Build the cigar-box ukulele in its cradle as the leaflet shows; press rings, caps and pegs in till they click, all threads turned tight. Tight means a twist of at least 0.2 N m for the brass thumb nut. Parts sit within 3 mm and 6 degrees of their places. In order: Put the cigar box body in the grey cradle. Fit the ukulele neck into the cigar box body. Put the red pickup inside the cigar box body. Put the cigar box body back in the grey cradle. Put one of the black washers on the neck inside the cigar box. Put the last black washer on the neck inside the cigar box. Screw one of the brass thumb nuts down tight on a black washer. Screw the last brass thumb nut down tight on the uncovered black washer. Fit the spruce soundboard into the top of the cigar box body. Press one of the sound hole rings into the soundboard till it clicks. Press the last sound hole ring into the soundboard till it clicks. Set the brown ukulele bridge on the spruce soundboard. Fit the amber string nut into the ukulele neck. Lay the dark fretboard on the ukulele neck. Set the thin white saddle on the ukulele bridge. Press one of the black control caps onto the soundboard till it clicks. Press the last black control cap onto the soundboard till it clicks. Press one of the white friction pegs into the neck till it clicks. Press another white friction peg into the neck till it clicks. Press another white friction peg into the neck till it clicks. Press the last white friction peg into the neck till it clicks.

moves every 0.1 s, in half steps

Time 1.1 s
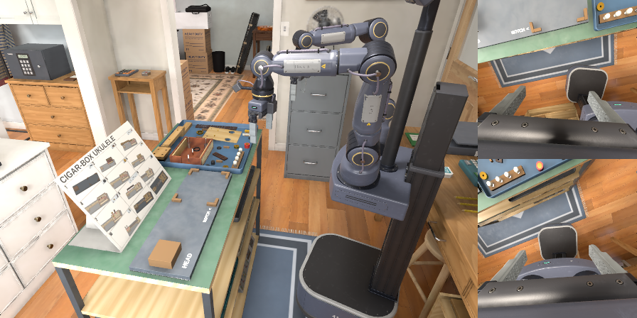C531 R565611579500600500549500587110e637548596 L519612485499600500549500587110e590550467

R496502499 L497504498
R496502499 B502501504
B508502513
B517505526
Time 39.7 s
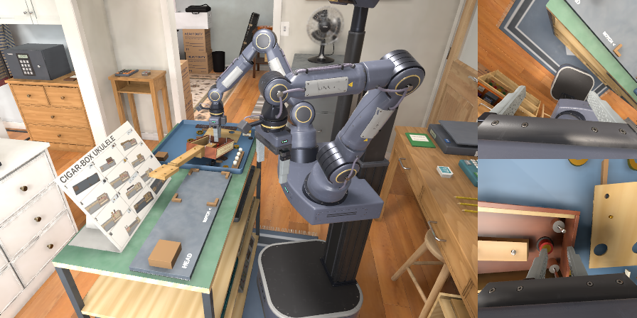C531 R473670594499600501521500598035e524558594 L521612431500600501458499591110e594550446

R506542512
hold
hold
hold
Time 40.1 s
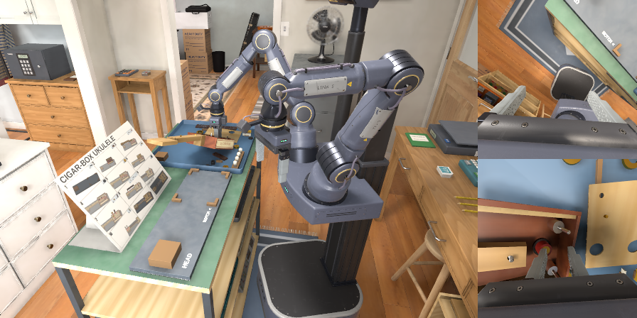C531 R474671596500600502522498598036e524558594 L521612432500600500458500591110e594550446

R501536496
hold
hold
hold
L494502505500502500496
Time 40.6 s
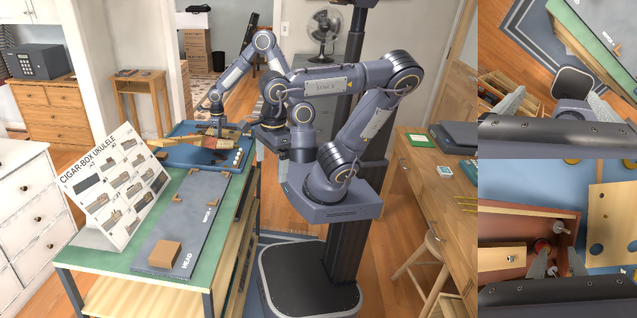C531 R474671596500600503521498598036e523558594 L521612432500600500458500591110e594550446

L488504521500512500500
L483508542500524500489
L474514567498540499500
L468518586498554499491
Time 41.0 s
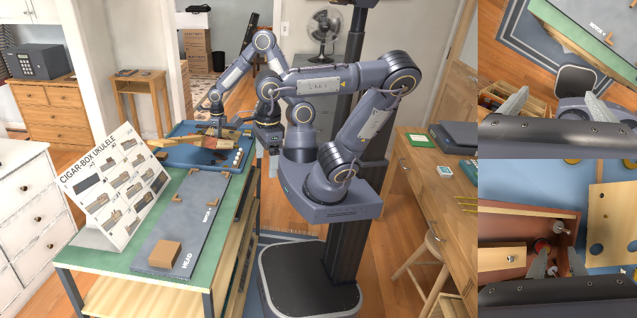C531 R474671596500600503521497598036e523558594 L518614442500600500479500598092e592550445

L462520601500564500500
L461522607500568500491
L459522609500570500500
L459522606500568500491
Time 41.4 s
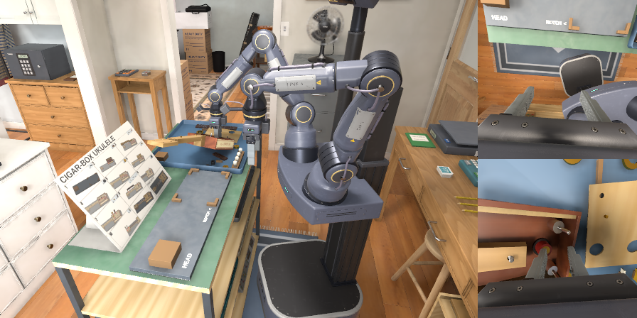C531 R474671596500600503521497598036e523558594 L510618463500600500528500596074e581550442

L461522607501568498500
L459524609501570498491
L459524609502570501500
L458522610502570501492
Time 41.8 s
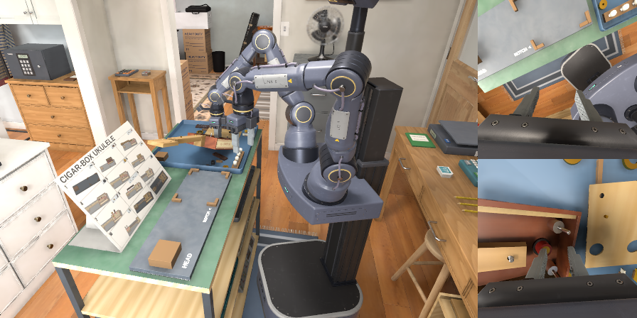C531 R474671596500600503521497598036e523558594 L502623486500600500571500570057e563550444

L459522609500568500500
L461522607500568500492
L462524605502564501500
L462524605502562501495
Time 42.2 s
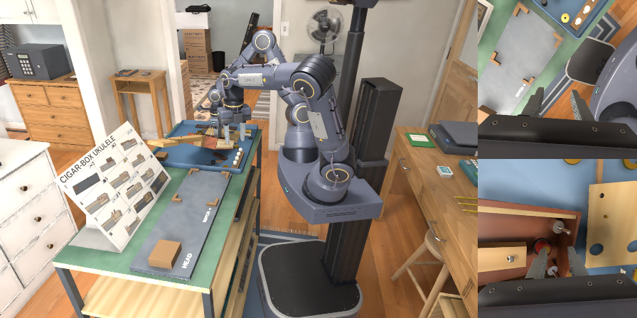C531 R474671596500600503521497598036e524558594 L495628507500600500596500529042e544554452

L461526603500556500500
L464526599500552500496
L465528593500544500500
L465530593502540501500
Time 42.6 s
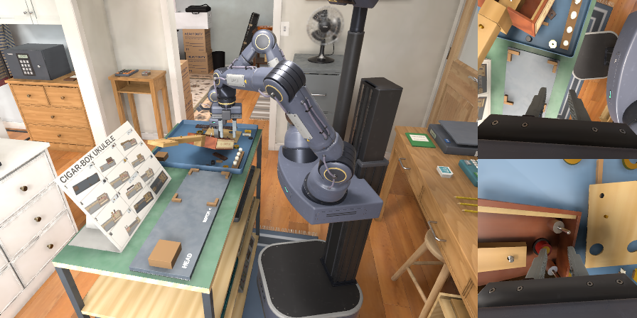C531 R474671596500600503521497598036e524558594 L488633527500600499600500493038e528561465

L465530590502536501500
L467530584502532501496
L470532584500530500500
L469532581500524500500
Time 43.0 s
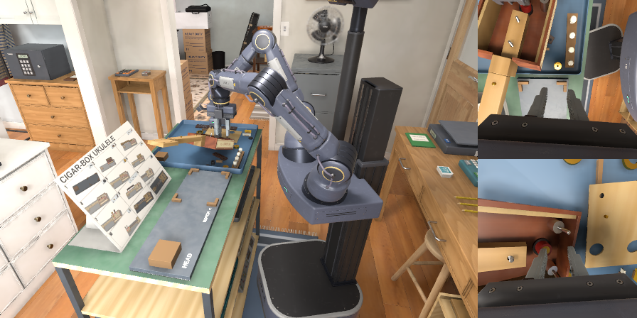C531 R474671596500600503521497598036e524558594 L482639544500600499595500470034e517569479

L470532580500520500500
L469532574502518501500
L475528563502514501500
L479520547500510500500
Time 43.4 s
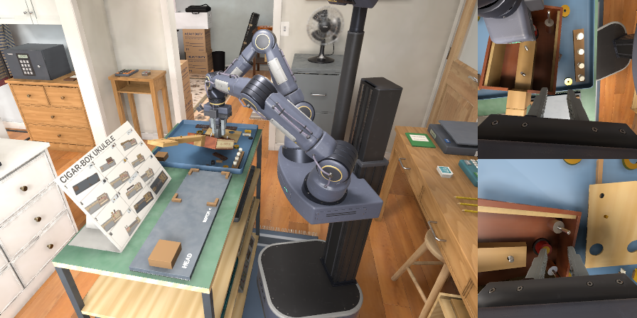C531 R474671596500600502521498598036e524558594 L477644558500600500591500459034e512578492

L487512525
L492506511
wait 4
L494504505
hold
hold
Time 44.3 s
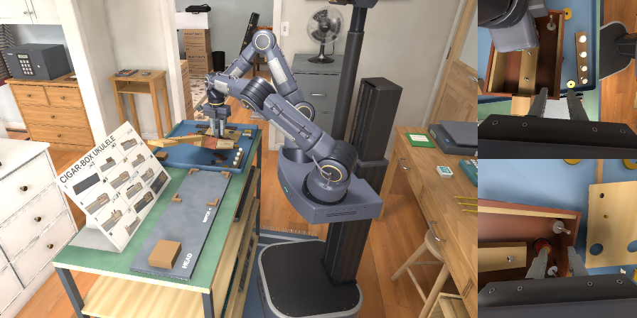C531 R474671596500600503521498598036e524558594 L477645560500600499591500458034e512581495

hold
L495518504501500498496
L495532504501498498495
L495542504
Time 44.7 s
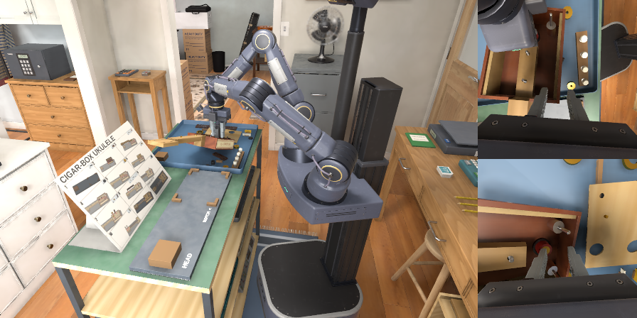C531 R474671596500600503521497598036e524558594 L477649559500600500591500458034e511581495

L495540504500500500500
L495540504e499490474
L495538504500500500497e497492476
L494536505
